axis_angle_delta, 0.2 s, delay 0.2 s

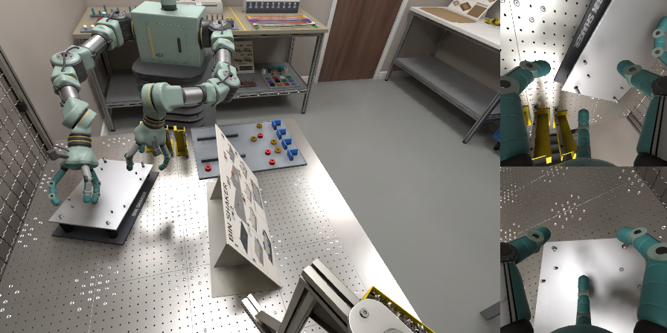R 825 -65 130, 77 18 -62, -31 -74 -59, 93, tips 0 -55 147, 47 28 147, -47 27 147. L 654 63 140, 10 -32 -94, 85 -47 25, 94, tips 0 55 146, 47 -27 147, -47 -27 147. Base. Camera 1293 419 767, -73 -2 -69, -8 100 6

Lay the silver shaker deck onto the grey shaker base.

right position: 0.2 0.1 -1.2; rotation: -0.69 0.13 -0.71 0.7; gripper: 9.3; thumb: 0.0 0.0 0.0; index: 0.0 0.0 0.0; middle: 0.0 0.0 0.0
left position: 0.0 0.0 0.0; gripper: 9.3; index: 0.1 0.0 0.0; middle: 0.0 0.0 -0.1
base: 0.0 0.0 0.0
